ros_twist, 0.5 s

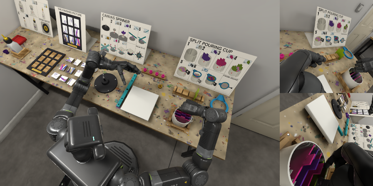R 595 -276 103, 37 9 -93, -18 98 3, 11, tips 15 28 124, 15 65 125, 7 45 62, -11 43 56, -22 42 51. L 527 65 263, -18 -87 -46, -98 13 13, 96, tips 15 12 123, 21 -106 124, 4 -106 125, -13 -107 122, -28 -104 102. Camera 194 -228 899, 38 28 -88, 56 -83 -2

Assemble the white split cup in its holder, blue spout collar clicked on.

right_twist: {linear: {x: 0.002, y: 0.000, z: 0.020}, angular: {x: 0.00, y: 0.00, z: 0.00}}
right_gripper: {position: 0.015}
right_thumb: {thumb_x: -0.003, thumb_y: -0.027, thumb_z: 0.005}
right_index: {index_x: -0.004, index_y: 0.027, index_z: 0.007}
right_middle: {middle_x: 0.000, middle_y: 0.000, middle_z: 0.000}
right_ring: {ring_x: 0.000, ring_y: 0.000, ring_z: 0.000}
right_little: {little_x: 0.000, little_y: 0.000, little_z: 0.000}
left_twist: {linear: {x: 0.000, y: 0.000, z: 0.000}, angular: {x: 0.00, y: 0.00, z: 0.00}}
left_gripper: {position: 0.096}
left_thumb: {thumb_x: 0.000, thumb_y: 0.000, thumb_z: 0.000}
left_index: {index_x: 0.000, index_y: 0.000, index_z: 0.000}
left_middle: {middle_x: 0.000, middle_y: 0.000, middle_z: 0.000}
left_ring: {ring_x: 0.000, ring_y: 0.000, ring_z: 0.000}
left_little: {little_x: 0.000, little_y: 0.000, little_z: 0.000}
